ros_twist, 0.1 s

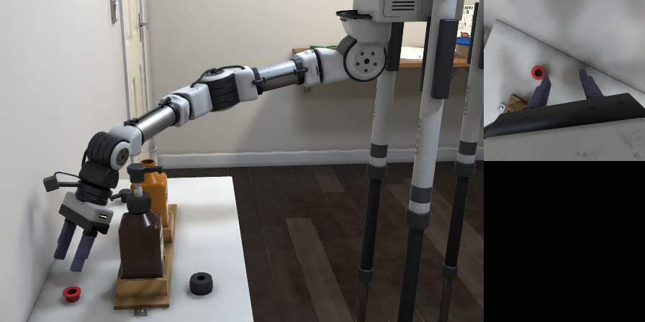R 908 369 49, 38 31 -87, 61 -79 -1, 56. Base. Camera 672 1371 619, -9 -93 -35, -99 10 0

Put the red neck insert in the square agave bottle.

twist: {linear: {x: 0.000, y: 0.024, z: 0.001}, angular: {x: -0.01, y: 0.04, z: 0.02}}
gripper: {position: 0.056}
cmd_vel: {linear: {x: 0.000, y: 0.000}, angular: {z: 0.00}}
